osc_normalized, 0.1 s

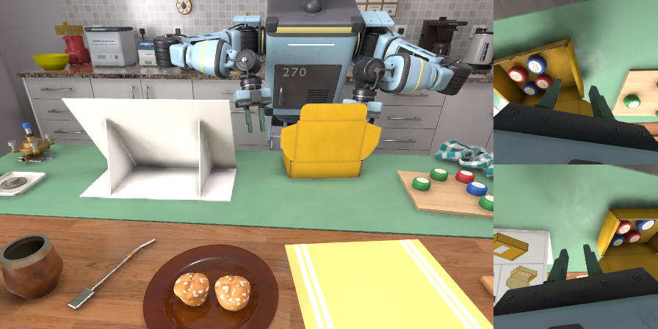R 459 -191 126, 36 14 -92, -35 94 1, 30. L 470 124 99, 19 -7 -98, 38 93 1, 53. Base. Camera 1360 -161 442, -89 -6 -44, -7 100 0

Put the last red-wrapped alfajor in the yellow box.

[0.000, 0.000, 0.000, 0.000, 0.000, 0.000, 0.46, -0.009, 0.190, -0.006, 0.009, 0.022, -0.005, 0.04, 0.000, 0.000, 0.000]
